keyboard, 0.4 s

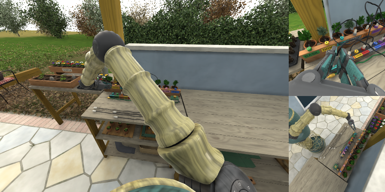R -342 454 820, 42 52 74, 72 31 -62, 12. Base. Head -36 35. Camera 615, 0 57 82, 100 0 0

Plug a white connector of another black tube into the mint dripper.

> d13 r14 w33 i8 q10 l11 x12
